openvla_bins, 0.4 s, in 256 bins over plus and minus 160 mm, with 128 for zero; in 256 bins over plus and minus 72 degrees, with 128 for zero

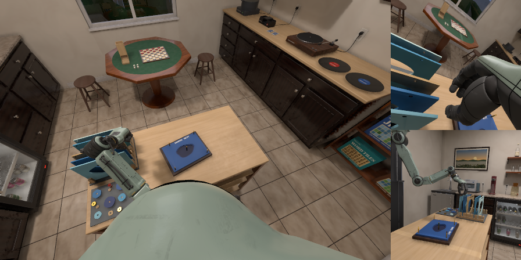R -397 76 835, 2 50 87, 0 -87 50, 27, tips 20 33 149, 30 79 150, 8 79 150, -14 49 80. Base. Camera 972, 0 -59 -80

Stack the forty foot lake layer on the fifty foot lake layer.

58 146 115 130 115 111 60 128 128 128 128 128 128 128 128 128 128 128 128 128 128 128
